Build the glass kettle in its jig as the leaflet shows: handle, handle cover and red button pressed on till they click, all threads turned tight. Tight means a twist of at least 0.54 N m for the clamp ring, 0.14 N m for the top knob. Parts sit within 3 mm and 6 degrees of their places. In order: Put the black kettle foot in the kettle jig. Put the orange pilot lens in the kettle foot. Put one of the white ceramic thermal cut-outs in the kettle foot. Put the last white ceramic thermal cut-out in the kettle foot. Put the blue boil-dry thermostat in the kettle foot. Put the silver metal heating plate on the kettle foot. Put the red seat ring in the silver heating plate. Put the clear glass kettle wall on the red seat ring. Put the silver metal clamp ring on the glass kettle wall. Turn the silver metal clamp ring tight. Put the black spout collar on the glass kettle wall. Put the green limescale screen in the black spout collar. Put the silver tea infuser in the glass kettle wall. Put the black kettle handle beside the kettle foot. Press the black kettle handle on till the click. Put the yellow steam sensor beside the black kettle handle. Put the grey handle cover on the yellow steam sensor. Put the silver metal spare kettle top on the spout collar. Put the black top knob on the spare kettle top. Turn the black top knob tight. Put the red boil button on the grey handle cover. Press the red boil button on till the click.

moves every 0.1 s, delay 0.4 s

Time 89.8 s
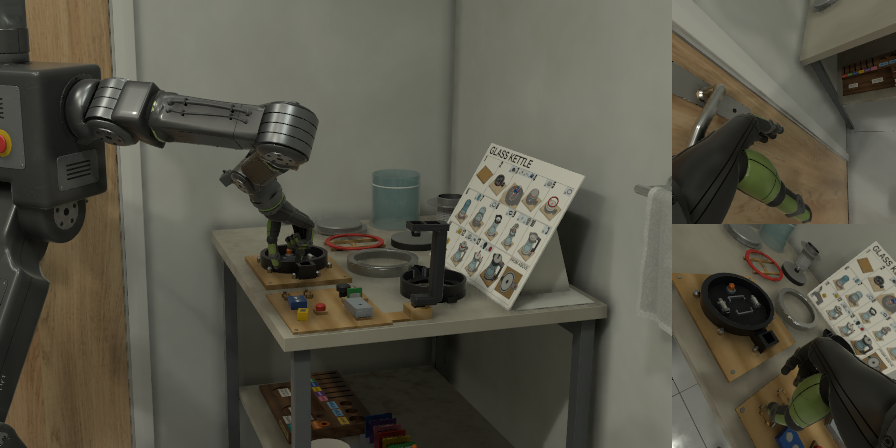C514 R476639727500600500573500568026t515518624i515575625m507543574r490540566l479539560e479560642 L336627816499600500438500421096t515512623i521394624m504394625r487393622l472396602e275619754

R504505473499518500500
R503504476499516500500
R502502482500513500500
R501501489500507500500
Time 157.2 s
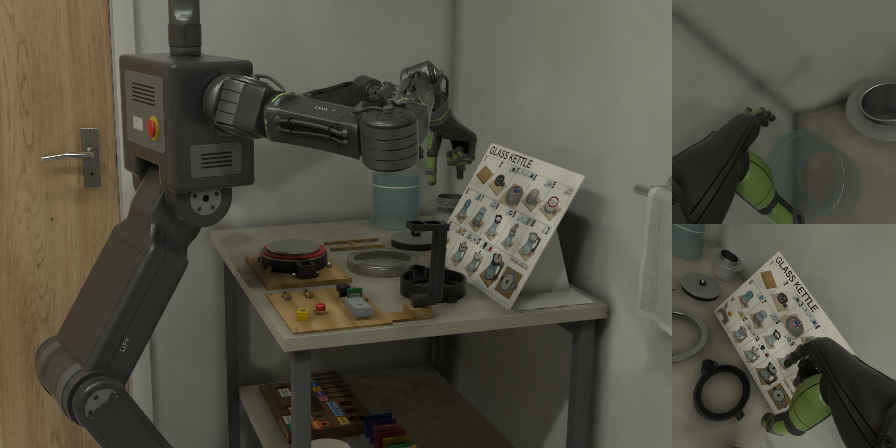C514 R555594723500600500572500570047t516505624i515590625m506543574r490541566l478539559e520561633 L540616882500600500425500434096t515534609i521372610m504372610r487372607l470377586e456575828

L498513499
L498508499
hold
hold
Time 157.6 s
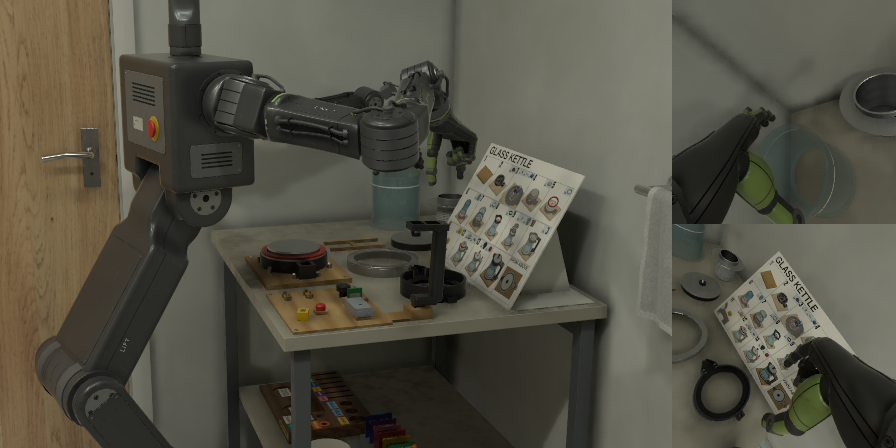C514 R555594723500600500572500570047t516505624i515590625m506543574r490541566l478539559e520561633 L540623881500600500425500434096t515534609i521372610m504372610r487372607l470377586e456578827

Lt500497503i501509507m500506505r500506505l501504504
Lt500490508i501515510m500512509r500512509l502509509
Lt500487508i500515510m500512509r500512509
Lt500492506i500508505m500512508r500512508l501508508
Lt500497501i500503501m500498498r500504503
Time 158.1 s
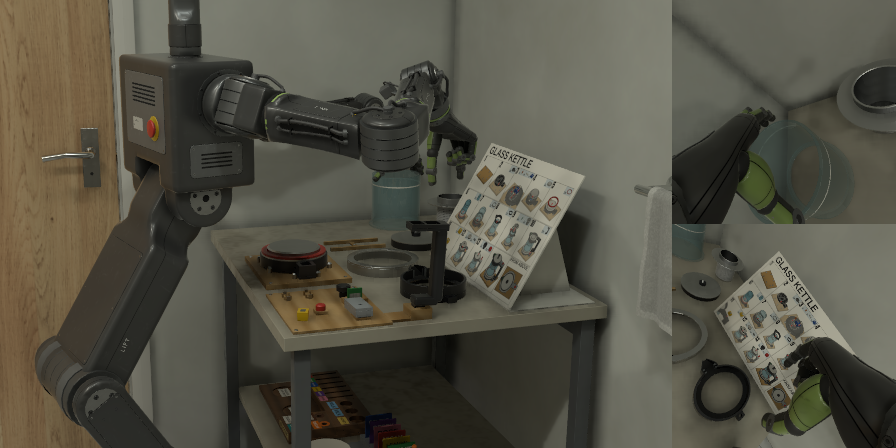C514 R555594723500600500572500570047t516505624i515590625m506543574r490541566l478539559e520561633 L541627880500600500425500434096t515534609i521372610m504372610r487372607l470377586e456579827

Lt500499500i500504501
Lr500501500
Lt499496502i500506503m500502501l500504503
hold
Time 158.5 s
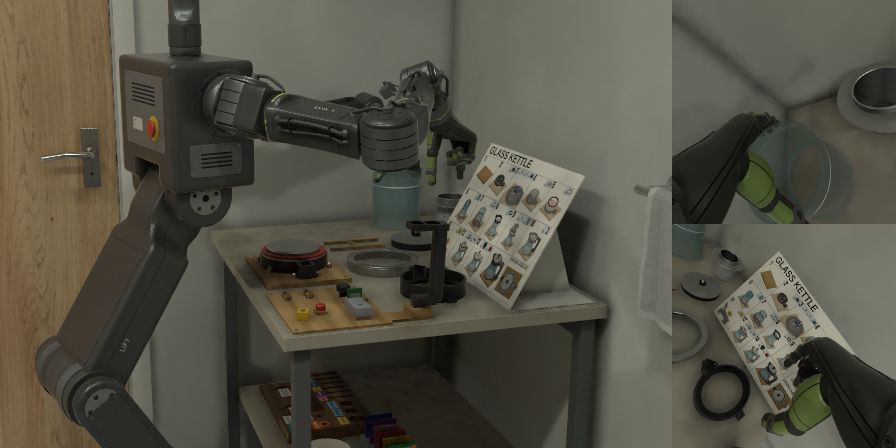C514 R555594723500600500572500570047t516505624i515590625m506543574r490541566l478539559e520561633 L541626880500600500425500434096t515529614i521382618m504383620r488384616l472386595e456579827

Li500506503
Lt499499500i500507503
Lr500502501
Lt498499500i499508504m500502501
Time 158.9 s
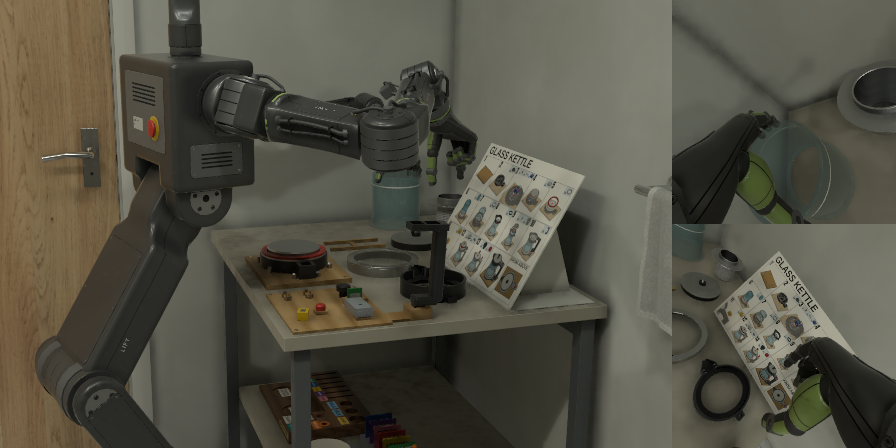C514 R555594723500600500572500570047t516505624i515590625m506543574r490541566l478539559e520561633 L541626880500600500425500434096t516527614i521384618m504381617r487386617l472389598e456579827

hold
L497500499500500500500
hold
L497500500i500508503r501503501
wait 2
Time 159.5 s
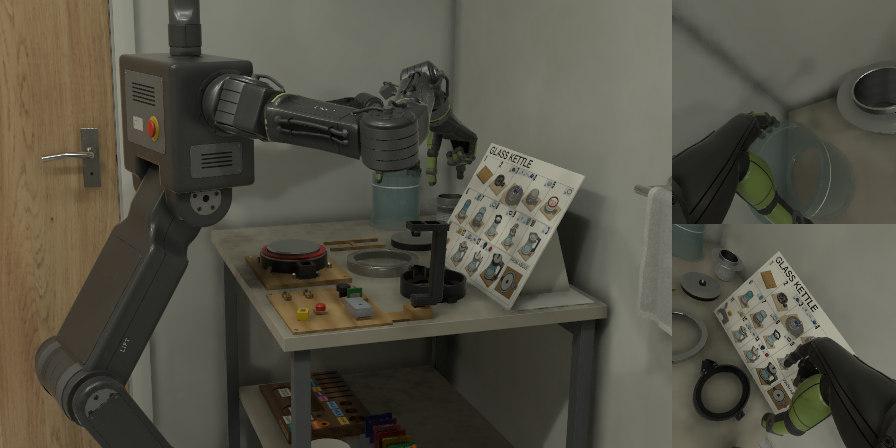C514 R555594723500600500572500570047t516505624i515590625m506543574r490541566l478539559e520561633 L541626880500600500425500434096t516525615i521383618m504383619r487386618l472392600e456579827

L497499499
L497493499
L498486500t498498501i500508504m501503501r500504502
L498477500t498495502i500510504m501505502l500502501
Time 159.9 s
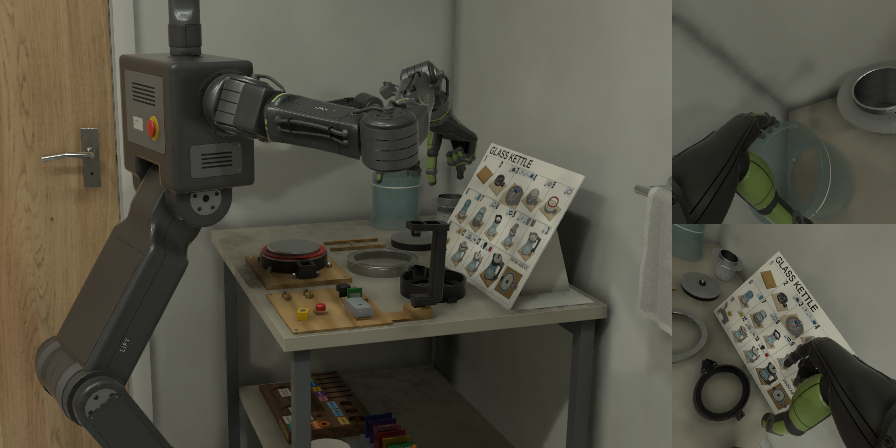C514 R555594723500600500572500570047t516505624i515590625m506543574r490541566l478539559e520561633 L541626880500600500425500434096t516525615i521384618m504383619r488386618l472392600e456579827

L499471499t498493503i499508504r500504501
L497476499t501488505i499509504m500504502r500501501l500502501
L498484500t502488505i499507503m499503502r500501500l500498499
L498492500t502506498i500496499m499498500r500498500
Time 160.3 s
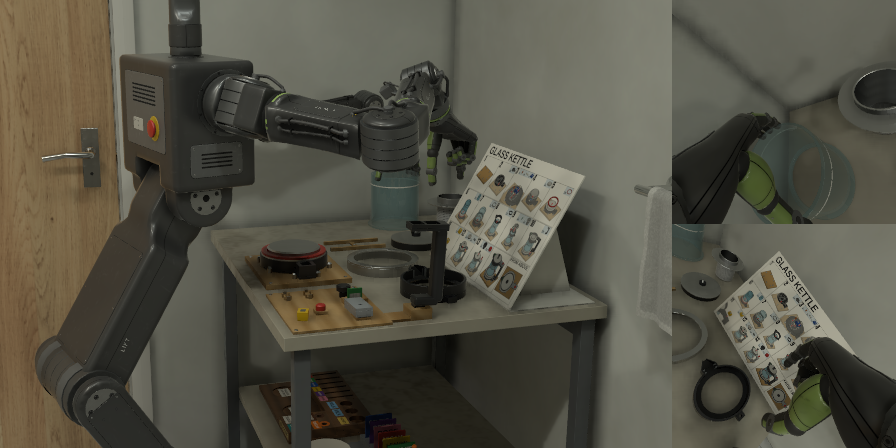C514 R555594723500600500572500570047t516505624i515590625m506543574r490541566l478539559e520561633 L540624881500600500425500434096t515524616i522388620m504385619r488388619l472392600e455579827

Lt500503500m500501502r500499500
hold
hold
L497502499t500503498i500494496m500495497r500494496l500495496
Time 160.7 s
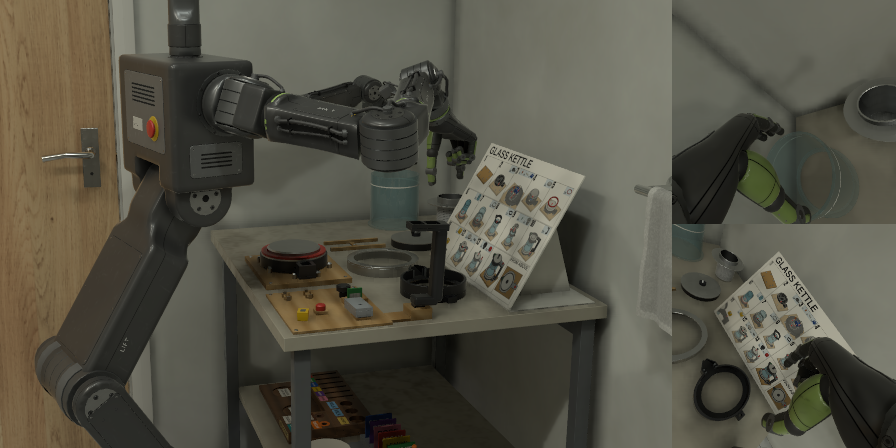C514 R555593723500600500572500570047t516505624i515590625m506543574r490541566l478539559e520561633 L540615880500600500425500434096t515512621i521398625m504390622r488391620l472393600e455576828

L496504499t501512494i500482487m500484489r500487490l499488489
L496503500t501517489i500485489m500486490r500488491
Lt499513491i500488490m500488490r500491493
Li500496496r500493495
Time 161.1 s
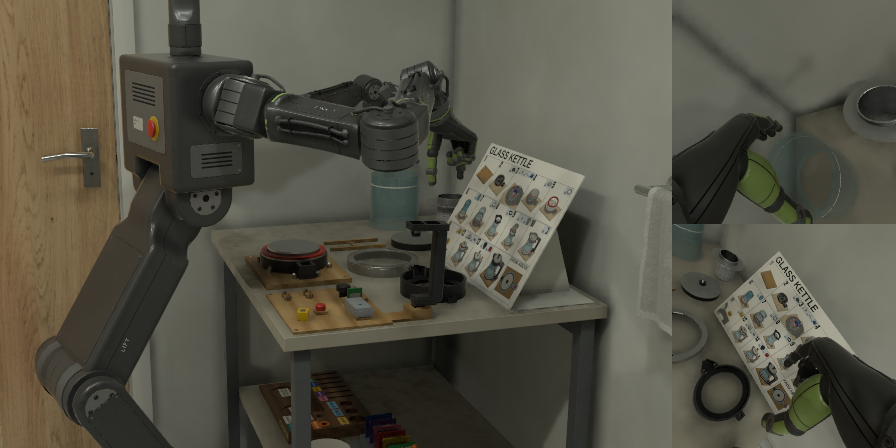C514 R555594723500600500572500570047t516505624i515590625m506543574r490541566l478539559e520561633 L540615880500600500425500434096t515516621i521390622m504390623r488389620l472392600e455576828

Lt500503496i500498498l499496496
L498500499l499496496
L498506499l499496496
L498512499l499496496
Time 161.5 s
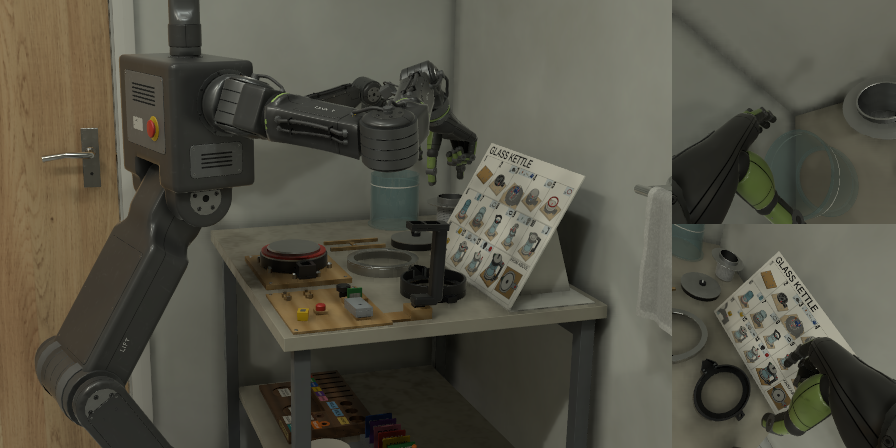C514 R555594723500600500572500570047t516505624i515590625m506543574r490541566l478539559e520561633 L540616880500600500425500434096t515532611i521374610m504374612r488376610l472383592e455578828

L498516500
L498517500
L498515500
L498512500
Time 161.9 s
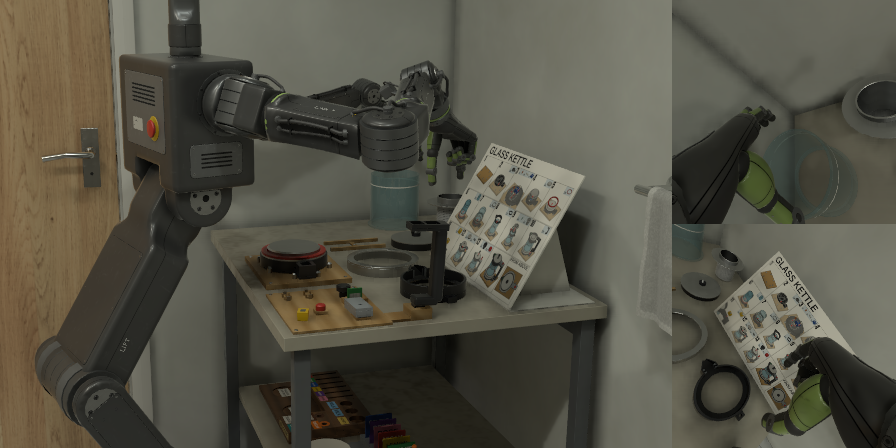C514 R555594723500600500572500570047t516505624i515590625m506543574r490541566l478539559e520561633 L540618880500600500425500434096t515534608i521373609m504372610r488372607l470379588e454578828

L498507499
L498502499
hold
Lt500498503i500504505m500505505r500506505l502506506
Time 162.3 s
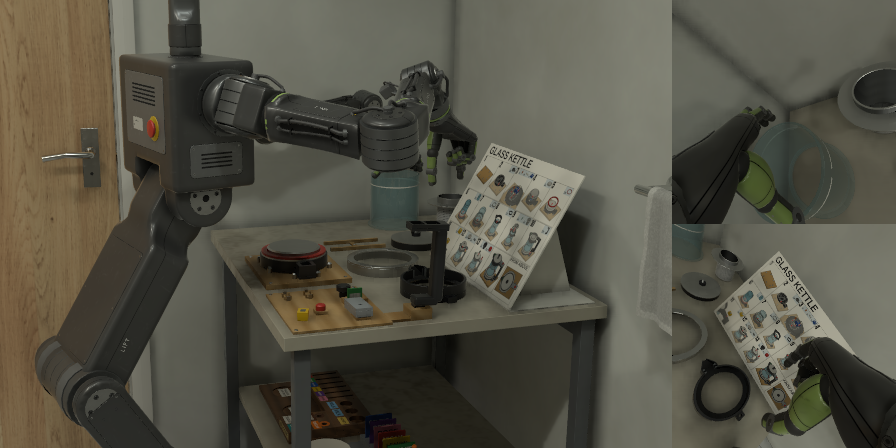C514 R555594723500600500572500570047t516505624i515590625m506543574r490541566l478539559e520561633 L540625880500600500425500434096t515534608i521373609m504372610r488372607l470378587e455580827

Lt500490509i500511509m500511510r500512509l502511511
Lt500489508i500512509m500511509r500512509l501511510
Lt500493506i500514509m500512509r500512508l500505504
Lt500498501i500503501m500500499r500504502
Lt500499499l500499499
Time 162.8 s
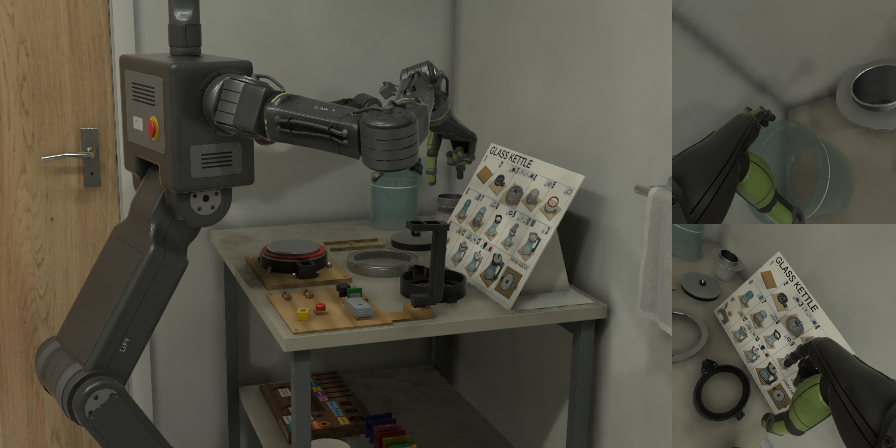C514 R555594723500600500572500570047t516505624i515590625m506543574r490541566l478539559e520561633 L540627880500600500425500434096t515533609i521373610m504373611r488373608l471379588e455581827

Lt499498499m500497496r500499499
Lt499493503i500504502m500503501l500503502
Lt500495503i500505503
Lt499499501i500506503r500502501
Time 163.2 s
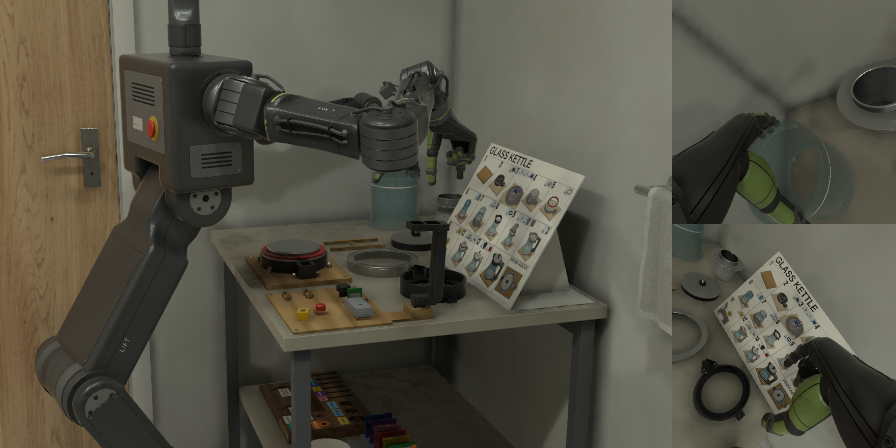C514 R555594723500600500572500570047t516505624i515590625m506543574r490541566l478539559e520561633 L540626880500600500425500434096t516529615i521383618m504384621r488386618l472389597e455581827

Lt499499500i499507503l500501501
Lt499498500i499508503r500503501
Lt499496501m500503501
Lt498496502i500507503r500503501
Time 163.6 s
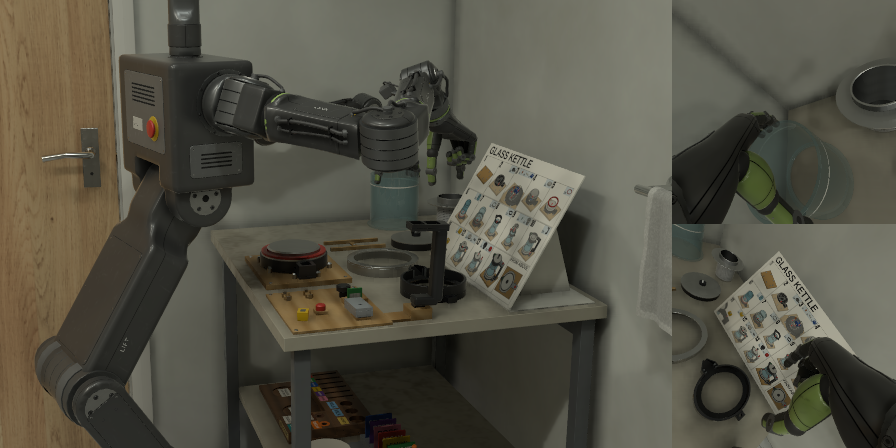C514 R555593723500600500572500570047t516505624i515590625m506543574r490541566l478539559e520561633 L540626880500600500425500434096t516523616i521383617m504383618r488384616l472391599e454581827

hold
Lt497496502i500509504m500505502
Lt497495502
Lt498494502i499510504r501504502
Lt498492502
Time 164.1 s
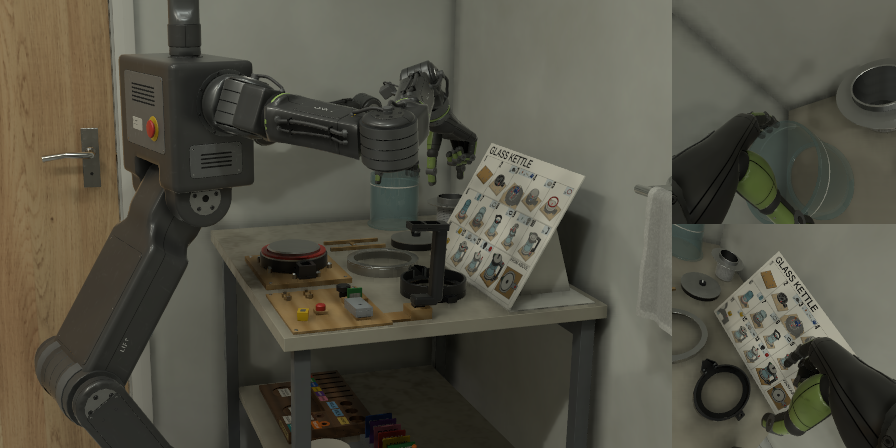C514 R555594723500600500572500570047t516505624i515590625m506543574r490541566l478539559e520561633 L540626880500600500425500434096t517522617i521384618m504383619r487386617l472392599e454581827

L498498500
L498490500t498491503i500511504m501506501r500505502
L498481500t498491504i500512505r500507502
L499474500
L498473499t498488504i499512505m500507502r501506502
L498482499t498485505
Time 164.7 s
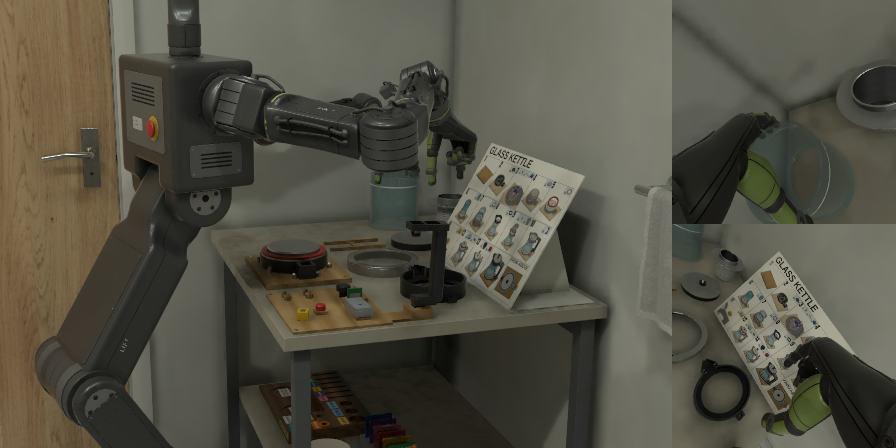C514 R555594723500600500572500570047t516505624i515590625m506543574r490541566l478539559e520561633 L540626880500600500425500434096t516521618i521385618m504383619r488386617l472392599e454581827

L498491499
Lt498484505i499513504
Lt498483505i499514504r501506502
Lt498482506 B499500500
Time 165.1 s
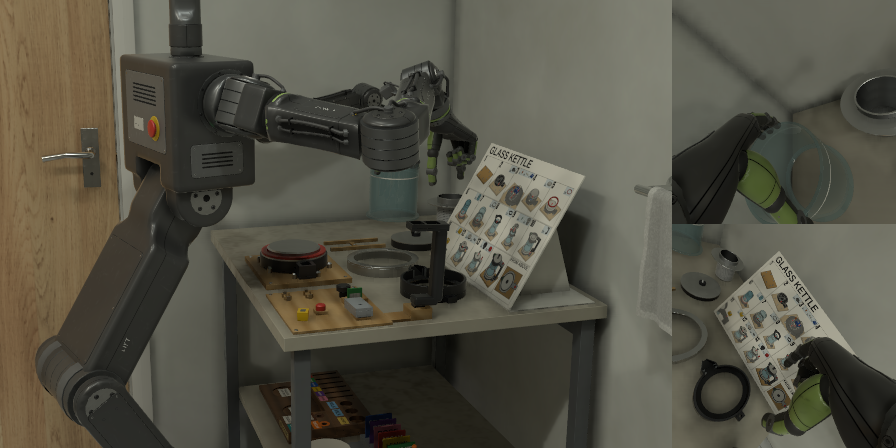C514 R555594723500600500572500570047t516505624i515590625m506543574r490541566l478539559e520561633 L540619880500600500425500434096t515524617i521386619m504385620r487387618l472392599e454580828

Lt497481506i499514505m501508502r501507502 B492499499
L498496499t497480506i499514505 B479497497
Lt498478507 B464495494
Lt498477507i499515505 B451493492
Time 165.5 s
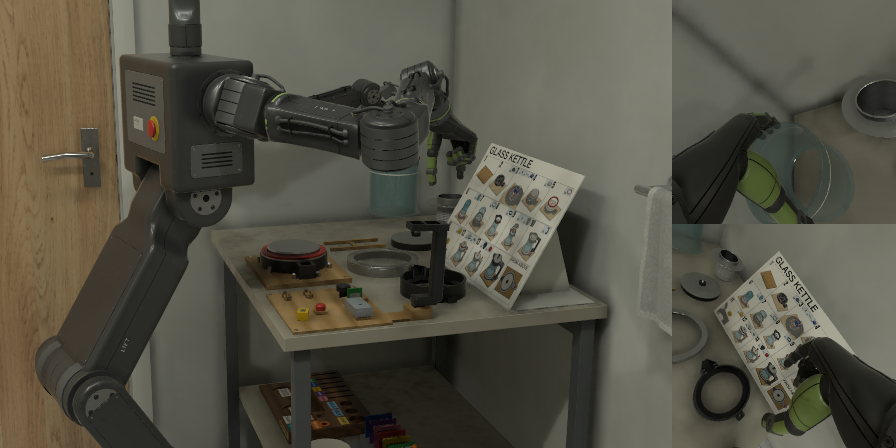C514 R555594723500600500572500570047t516505624i515590625m506543574r490541566l478539559e520561633 L540618880500600500425500434096t516523617i521386619m504385620r488387618l472392599e454579828

B443492491
B441492491
B443492491
Lt498476507i499516505m501508502r501508503 B450493492
